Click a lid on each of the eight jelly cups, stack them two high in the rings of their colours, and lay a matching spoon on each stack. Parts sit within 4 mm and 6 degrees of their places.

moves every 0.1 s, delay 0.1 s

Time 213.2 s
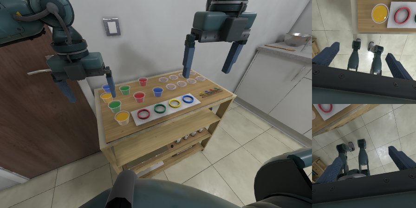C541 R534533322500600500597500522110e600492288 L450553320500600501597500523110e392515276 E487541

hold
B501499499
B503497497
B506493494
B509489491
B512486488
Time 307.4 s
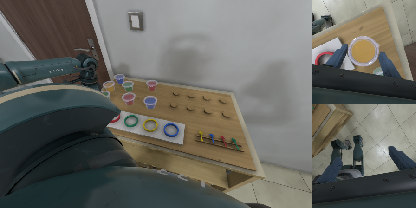C543 R592533228500600501570501429110e604503157 L419597351479597484439500579065e389532298 E545543

hold
hold
L499501500
L498505499
L497509497
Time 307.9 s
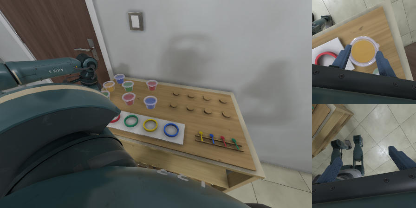C543 R592533228500600501570501429110e604503157 L418598351479597484439500579058e389532298 E545543

L497511497
L497514498500500500500
L497514498e500504500
L497513498
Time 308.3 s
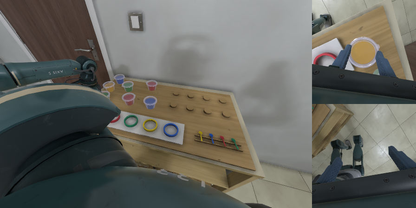C543 R592533228500600501570501429110e603503158 L418599351480597485439499579058e389532298 E545543

L497507498
L498500499
L499492499
L499485499
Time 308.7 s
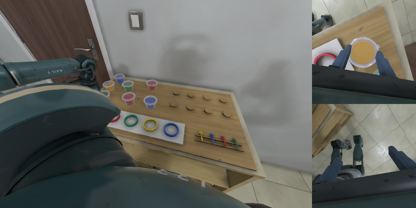C543 R592532228500600501570500429110e604503157 L418597350480597484439500579058e389531297 E545543

L500487499
hold
hold
hold
L503500502500500500527
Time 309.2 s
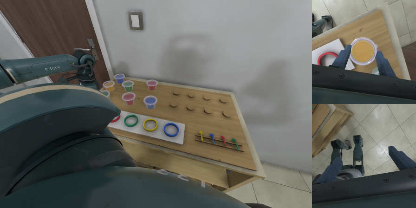C543 R592532228500600501570500429110e604503158 L418594350480597484439500579058e389531297 E545543

L505500504
L504500504
hold
hold
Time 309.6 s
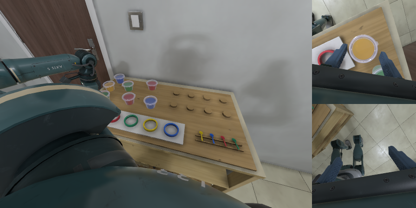C543 R592532228500600501570501429110e604503157 L419594352480597484439500579085e390531299 E545543

hold
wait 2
L500509499
L499517499e500502501
L499517500e499504500
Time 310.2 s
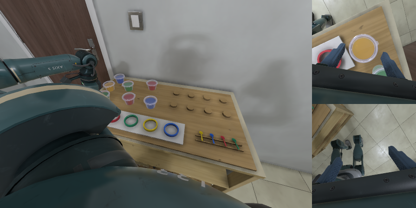C543 R592532228500600501570501429110e604503158 L419596351480597484439500579085e390532299 E545543

L499512500
L500507500
hold
hold
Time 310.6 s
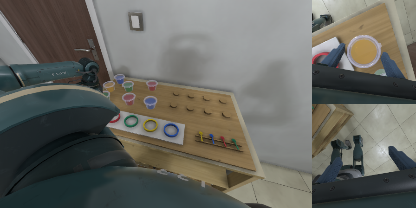C543 R592533228500600501570500429110e604503157 L419602351480597484438500579085e390533299 E545543

hold
L500500500500500500497
hold
hold
L500500500500500500497
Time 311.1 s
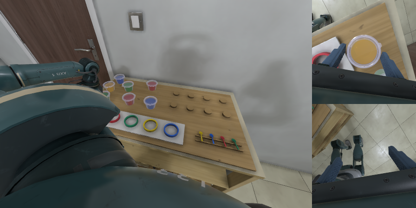C543 R592533228500600501570501429110e604503157 L419602351480597484438500579082e390533299 E545543

hold
L500500500500500500497
hold
L500500500500500500497
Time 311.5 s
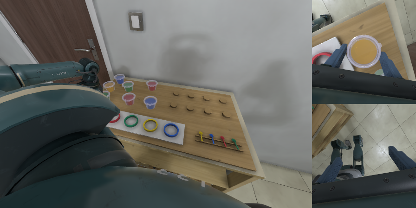C543 R592533228500600501570501429110e604503157 L419602351480597484438500579076e390533299 E545543

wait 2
L501494499
L503485499
L513478496
L529476492
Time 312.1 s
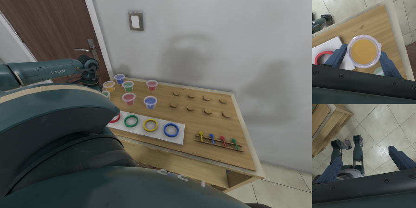C543 R592533228500600501570500429110e604503157 L421596351480597484438500579076e390532299 E545543

L543482488
L553491485e510505525
L558496484e513510532
L559498483
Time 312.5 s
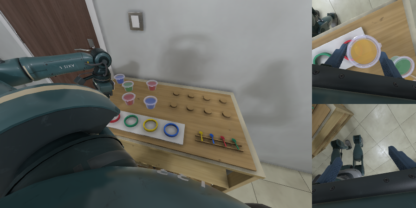C543 R592533228500600501570500429110e604503157 L443590344479597484439500579076e394535309 E545543

L559499483
L559499483500500499500
L559498483
L559499482
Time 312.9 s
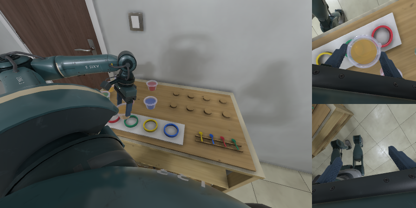C543 R592533228500600501570500429110e604503157 L469590337479597485439499579076e407537328 E545543

L556499483
L550500486
L539503489
L525506492
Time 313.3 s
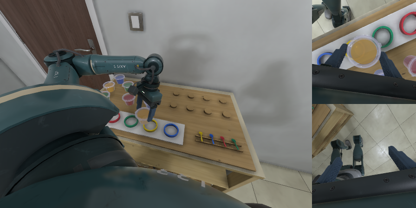C543 R592533228500600501570500429110e604503157 L490590331479597485439499579076e427540342 E545543

L513506496
hold
hold
hold
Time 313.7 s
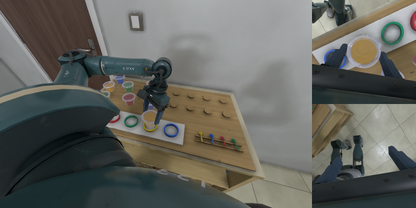C543 R592533228500600501570500429110e604503157 L493592330479597485439499579076e430541344 E545543

hold
L499506500
L498512500
L499513500
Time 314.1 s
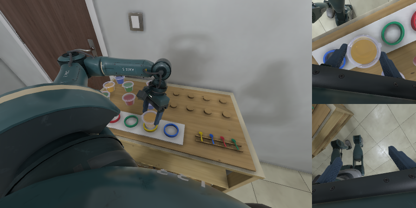C543 R592533228500600501570501429110e604503157 L493595330479597485439500579076e430542344 E545543

L499511500
L500509500
L500508500
L500505500
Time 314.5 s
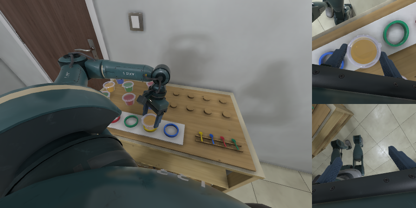C543 R592533228500600501570501429110e604503157 L493599330479597485439500579076e430543344 E545543

hold
hold
L500500500
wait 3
L500500500500500500509
hold
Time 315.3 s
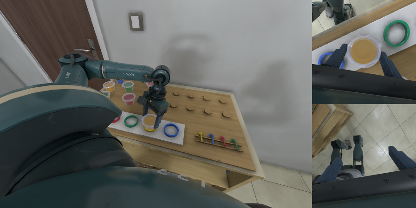C543 R592533228500600501570501429110e604503157 L493599330479597485439500579076e430543344 E545543

hold
hold
hold
L500495500
L500489502
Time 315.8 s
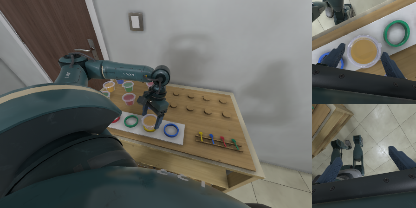C543 R592533228500600501570501429110e604503157 L493599330479597484439500579085e429543344 E545543

L500486515502495498500
L499487531504489497500
L498492544507483495500
L499497552509478493500
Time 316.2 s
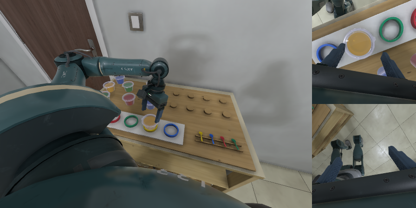C543 R592533228500600501570501429110e604503157 L492593339484598487430499572085e426541342 E545543

L499499554510475492500
L499500551510476493500
L499504539508483495500
L499507526505491497500
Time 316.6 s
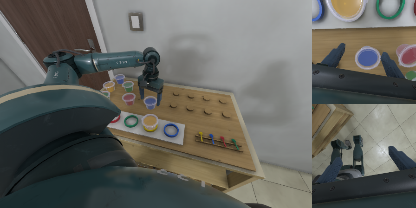C543 R592533228500600501570501429110e604503157 L492593361498600497410500543085e422540340 E545543

L499505513502496499500
L500502504
hold
hold
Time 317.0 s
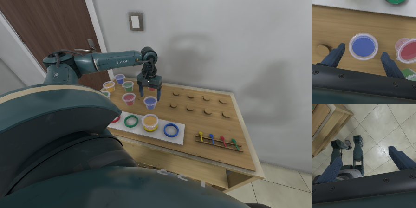C543 R592533228500600501570501429110e604503157 L492594366500600500407500538085e422540340 E545543

hold
L500500500
L500503500
L501510501
L501515501
L500515501
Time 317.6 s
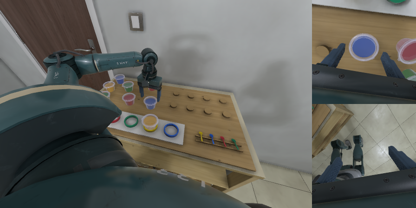C543 R592533228500600501570501429110e604503157 L492597366500600500408500538085e422541340 E545543

L500510501
L500505500
hold
hold
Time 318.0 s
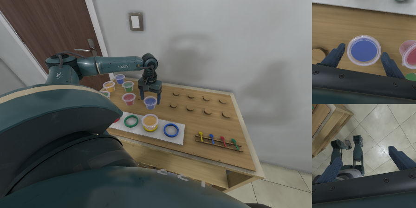C543 R592533228500600501570501429110e604503157 L492601367500600500408500538085e423542340 E545543

L500499500500500500497
hold
L500500500500500500497
hold
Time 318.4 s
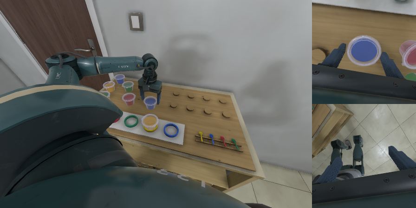C543 R592533228500600501570501429110e604503157 L492601367500600500408500538079e423542340 E545543

L500500500500500500497
hold
L500500500500500500497
hold
L500499500
L500493500
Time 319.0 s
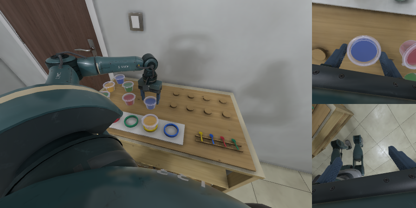C543 R592533228500600501570501429110e604503157 L492601367500600500408500538077e423542340 E545543

L501483499
L505473493
L509466485
L517471473
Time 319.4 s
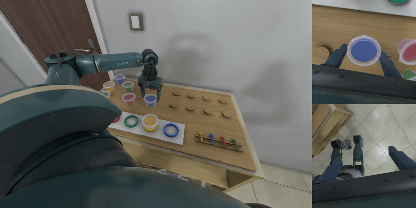C543 R592533228500600501570500429110e604503157 L493592364500600500408500538076e423540340 E545543

L524481461e513496508
L528491454500500500500e519496511
L529496452e525499512
L529498452
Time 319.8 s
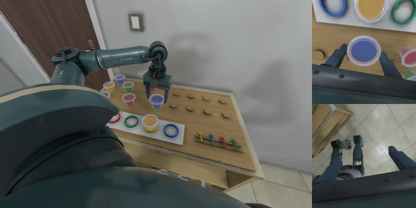C543 R592533228500600501570500429110e604503157 L504585347500600500408500538076e431539345 E545543

L528499452
L525504458
L520511466
L512515478
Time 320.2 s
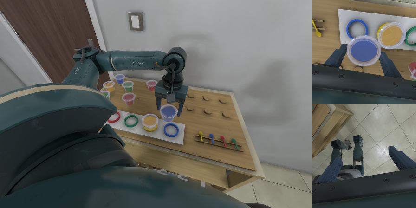C543 R592533228500600501570501429110e604503157 L515586328500600501408499538076e446541350 E545543

L505516490
L502510498
hold
L500500500500500499500
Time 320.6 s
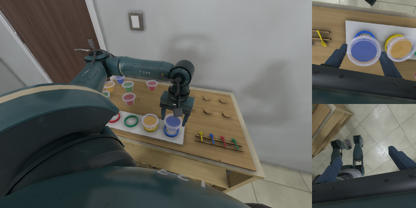C543 R592533228500600501570500429110e604503157 L518591324499600500407499538076e448543350 E545543

hold
hold
L499505501
L498511501
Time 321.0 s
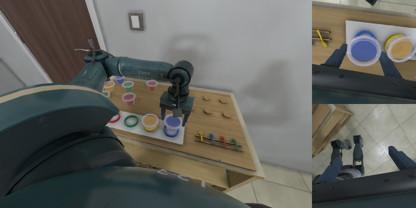C543 R592533228500600501570501429110e604503157 L518591324500600500407500538076e447543350 E545543

L498512500
L499510500
L500509500
L500508500
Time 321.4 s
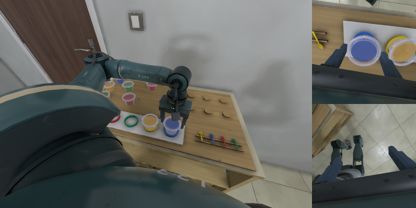C543 R592533228500600501570501429110e604503157 L517596324500600500408500538076e447545349 E545543

hold
L500501500
L500500500
hold
L500500500500500500509
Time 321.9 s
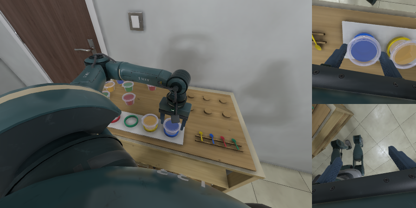C543 R592533228500600501570501429110e604503157 L517598324500600500407500538076e447546349 E545543

hold
hold
hold
L500499500
L500493500
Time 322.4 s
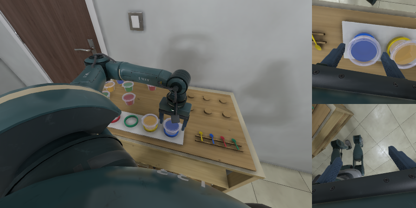C543 R592533228500600501570501429110e604503157 L517598324500600500407500538085e447546349 E545543

L498487502
L488486511
L476488522499500501500
L465493532497500501500
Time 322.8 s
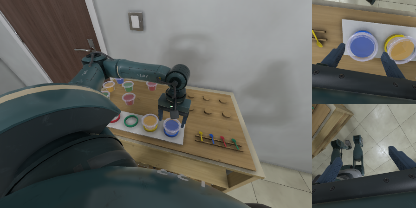C543 R592533228500600501570501429110e603503157 L513593327500600500407500538085e439543348 E545543

L458497538497500502500
L454500540496500502500
L453500540496500502500
L454500541496500502500
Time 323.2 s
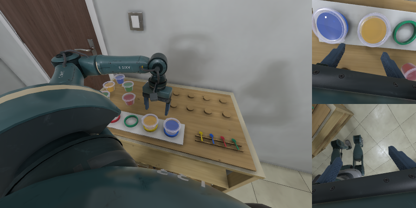C543 R592533228500600501570501429110e604503157 L495592343498600494407501538085e420540338 E545543

L454499541496500503500
L454500540496500503500
L455500540496500502500
L459500536497500502500
